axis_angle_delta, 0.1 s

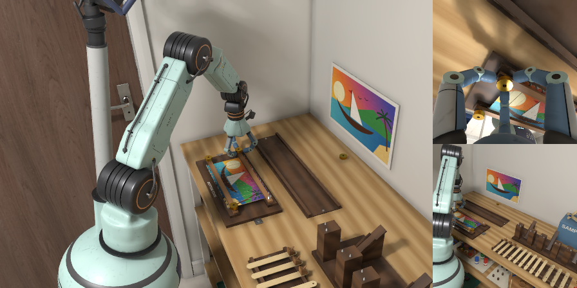R 362 357 814, 0 0 -100, 5 -100 0, 33, tips 0 -25 133, 21 12 132, -21 12 133. Base. Camera -3 -901 1691, 19 82 -54, 95 -28 -10

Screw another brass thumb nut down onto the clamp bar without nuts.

position: 0.0 0.0 0.0; rotation: 0.01 -0.02 1.00 28.0; gripper: 3.3; thumb: 0.0 0.0 0.0; index: 0.0 0.1 0.0; middle: 0.0 0.0 0.0
base: 0.0 0.0 0.0
